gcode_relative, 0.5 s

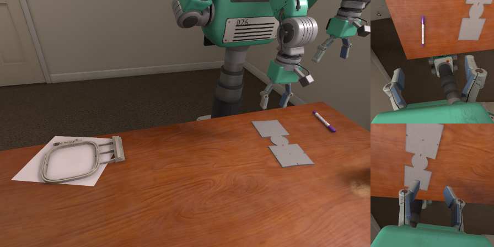R 503 -189 140, -1 -1 -100, -20 -98 1, 54. L 449 69 236, 0 0 -100, 0 -100 0, 116. Camera 969 -706 504, -74 34 -58, 39 92 5

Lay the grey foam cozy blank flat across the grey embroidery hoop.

T1 G91 G1 X24.7 Y42.9 Z-30.4 A0.1 B0.2 C-1.5 S54.3
T2 G91 G1 X0.1 Y0.2 Z-0.1
